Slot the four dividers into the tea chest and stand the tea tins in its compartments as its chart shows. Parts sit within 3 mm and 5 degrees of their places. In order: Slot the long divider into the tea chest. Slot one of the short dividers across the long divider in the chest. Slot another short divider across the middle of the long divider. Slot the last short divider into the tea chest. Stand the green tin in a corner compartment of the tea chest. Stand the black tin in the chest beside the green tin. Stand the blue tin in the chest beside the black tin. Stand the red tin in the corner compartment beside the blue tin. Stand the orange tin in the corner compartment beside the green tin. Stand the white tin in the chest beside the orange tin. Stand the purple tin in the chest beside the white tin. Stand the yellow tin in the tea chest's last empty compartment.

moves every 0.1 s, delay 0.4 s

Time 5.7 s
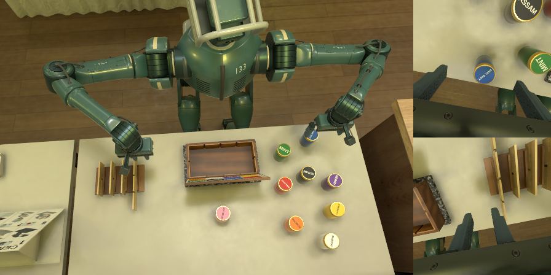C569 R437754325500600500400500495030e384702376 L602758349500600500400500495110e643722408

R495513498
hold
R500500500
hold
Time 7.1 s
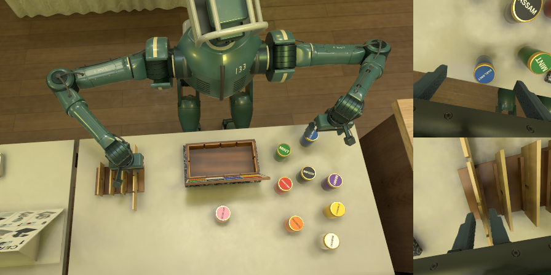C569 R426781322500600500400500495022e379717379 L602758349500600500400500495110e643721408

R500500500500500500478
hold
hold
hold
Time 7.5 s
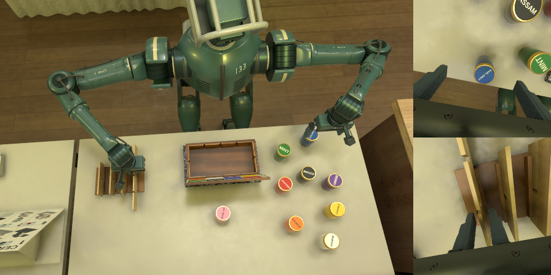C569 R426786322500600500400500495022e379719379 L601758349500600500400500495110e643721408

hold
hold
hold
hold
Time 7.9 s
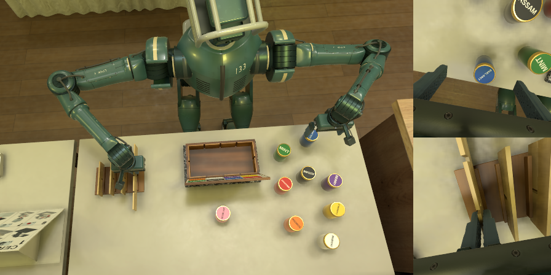C569 R426786322500600500400500495005e379719379 L601758349500600500400500495110e643721408

R501484500500501500500
R504469500500502500500
R513466502500508500500
R523471503500514500500
R530477503500517500500
R533483503500518500500e512482481
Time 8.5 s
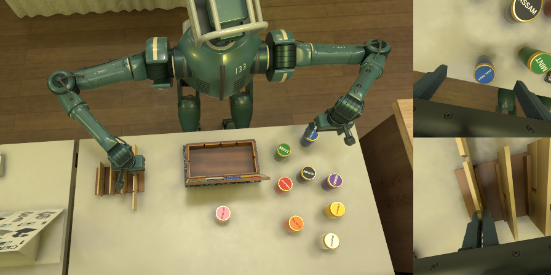C569 R426783322500600500400500496004e379718379 L601758348500600500400500495110e643721408

R534488504500518500500e514481480
R534490504500519500500e516482479
R535491504500519500500
R536492504499518500500
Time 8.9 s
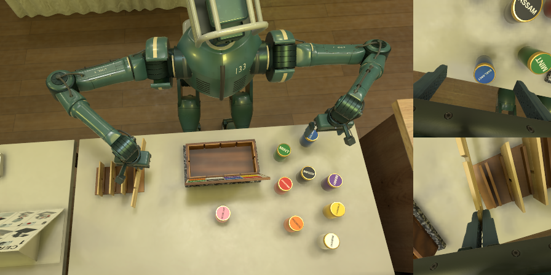C569 R435770323500600500401500514004e381713374 L601758349500600500400500495110e643721408

R536494504499518500500
R535494505500518500500
R535494504500519500500e526482481
R535494504500519500500e528481482
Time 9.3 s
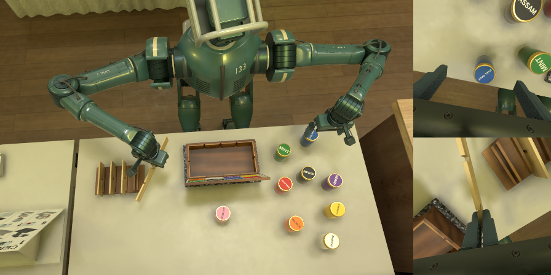C569 R451765324499600500409499541004e388705365 L601758349500600500400500495110e643721408

R535494504499518500500e529483483
R535494504499518500500e530485484
R536494504500518500500e531485486
R536494504500518500500
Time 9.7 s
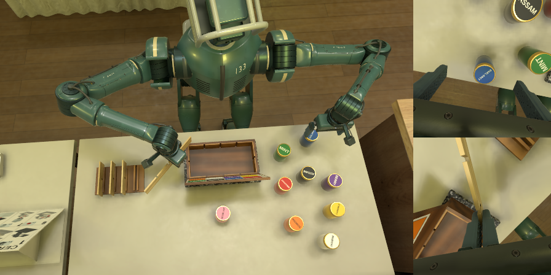C569 R467762326498600499424499565004e399698355 L601758349500600500400500495110e643722408

R535495504500519500500
R535495504500519500500
R536496504499518500500
R536497504499518500500
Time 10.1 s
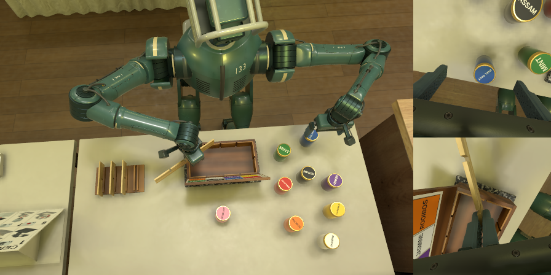C569 R483760327498600499445499583004e413690347 L601758349500600500400500495110e643721408

R537500505500518500500e538490496
R537504505500516500500
R527511503500511500500
R515516501
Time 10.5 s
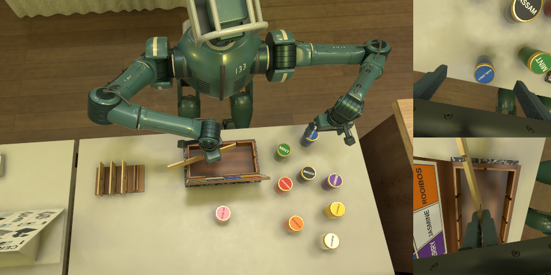C569 R499758329497600499471500596004e429685342 L601758349500600500400500495110e643721408

R505513500
R501507500
R500503500500500500500
hold
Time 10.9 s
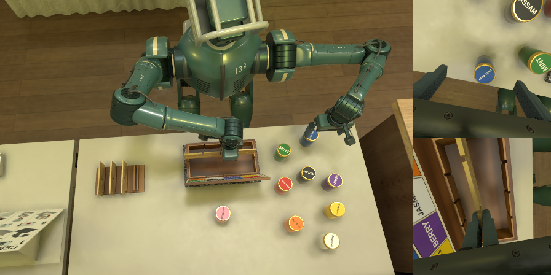C569 R514760331497600500494500600004e445683340 L602758349500600500400500495110e643721408

hold
hold
R499506501
R499512501499501499500
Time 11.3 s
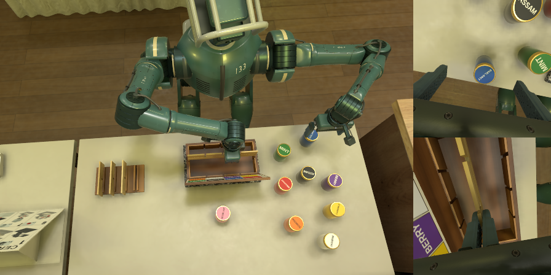C569 R515764330497600500494500600004e446685339 L601758349500600500400500495110e643721408

R499512500
R499508500500500500500
R500505500
R501505500
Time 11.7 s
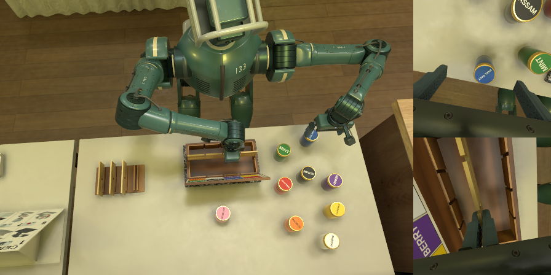C569 R515766331497600500495500600004e446685338 L602758349500600500400500495110e643721408

R501504500
R502502500
R501501500500500499500
R500501500500500498500
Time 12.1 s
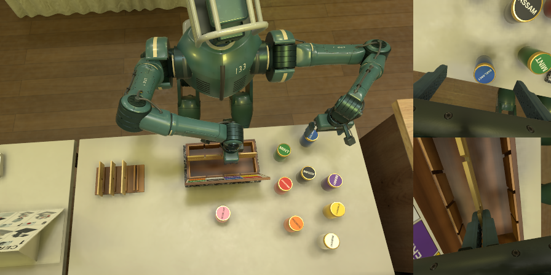C569 R515769331498600500495500600004e447687338 L602758349500600500400500495110e643721408

R499502500500500498500
R499502500500500498500
hold
hold
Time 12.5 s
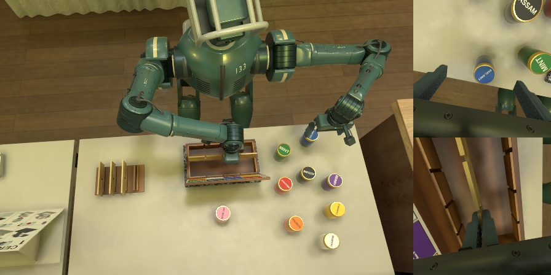C569 R516770331499600499495500600004e447688337 L602758349500600500400500495110e643721408

hold
R500507501
R500514501
R500517500
